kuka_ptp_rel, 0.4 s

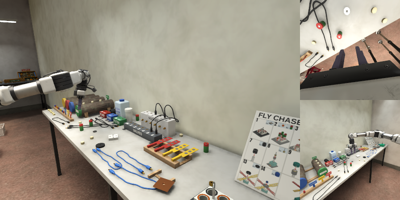R joints 22 100 -92 82 113 -92 80, 746 211 187, -21 7 -98, -35 -94 0, 34. Torso joints 621. Base. Camera 343 -1102 504, 60 77 -22, 79 -62 -4

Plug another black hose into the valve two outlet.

PTP_REL {A1 -10.03, A2 -7.19, A3 -1.13, A4 -12.75, A5 5.14, A6 2.69, A7 5.90}
SET_torso({t1 -1.5})
